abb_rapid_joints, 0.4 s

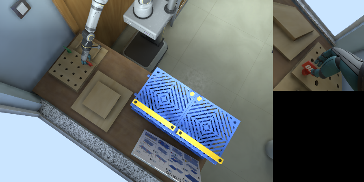R joints 35 45 22 94 -5 9 -20, 585 -117 96, 0 0 -100, 100 2 0, 18, tips 12 25 105, 18 55 105, 3 55 106. Torso joints 572. Base. Camera 788 444 1264, -18 -13 -98, -56 83 -1
MoveAbsJ [35.0,44.7,22.3,93.7,-4.7,9.5,-20.3], vmax, fine, tool0;
g_MoveTo 17.8;
Set_thumb [12.5,24.6,104.7];
Set_index [17.5,54.5,105.5];
Set_middle [3.4,55.4,105.5];
Set_torso [572.5];
Set_base [0.0,0.0,0.0];

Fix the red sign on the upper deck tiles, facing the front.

MoveAbsJ [34.2,47.5,21.6,92.9,-5.0,7.5,-20.5], vmax, fine, tool0;
g_MoveTo 3.3;
Set_thumb [12.6,32.3,104.7];
Set_index [17.5,46.1,105.5];
Set_middle [3.4,48.3,105.5];
